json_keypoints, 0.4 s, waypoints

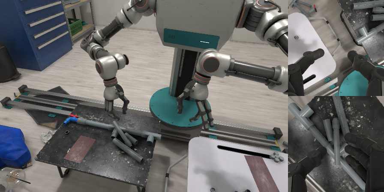R 466 -217 479, 16 30 -94, 88 -47 0, 31, tips 0 -26 145, 23 23 147, 0 23 147, -23 24 147. L 433 82 562, 29 -14 -95, -45 -90 -1, 41, tips 0 30 145, 23 -102 129, 0 -29 147, -23 -102 129. Base. Camera 979 109 1058, -73 -29 -62, -38 92 2
{"right": {"points": [446.0, -253.1, 591.5, 443.1, -205.2, 478.6, 488.2, -229.4, 478.8], "thumb": [0.0, -25.6, 144.8], "index": [23.0, 23.4, 147.0], "middle": [0.0, 23.2, 146.9], "ring": [-23.0, 24.1, 146.5]}, "left": {"points": [398.1, 98.3, 675.3, 419.0, 54.4, 561.4, 446.3, 109.2, 561.7], "thumb": [0.0, 30.2, 145.0], "index": [23.0, -102.2, 129.1], "middle": [0.0, -28.8, 147.1], "ring": [-23.0, -102.1, 129.2]}, "base": [0.0, 0.0, 0.000]}

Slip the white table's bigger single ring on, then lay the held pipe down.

{"done": true}
